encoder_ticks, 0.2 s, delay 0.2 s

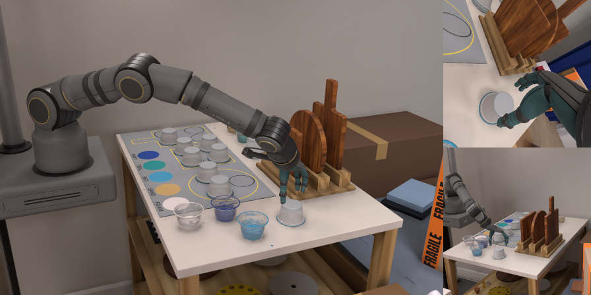R joints 46 63 19 56 23 49 -84, 578 -268 74, 2 -4 -100, 87 49 0, 68, tips 13 -1 105, 20 79 105, 6 80 106. Torso joints 539. Base. Camera 53 -1148 616, 33 86 -38, 93 -36 0
2575,2761,2259,2686,2309,2601,1098,68,13,-1,105,20,79,105,6,80,106,539,0,0,2048

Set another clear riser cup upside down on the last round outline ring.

2573,2817,2262,2664,2309,2574,1075,68,13,-1,105,20,79,105,5,80,106,539,0,0,2048
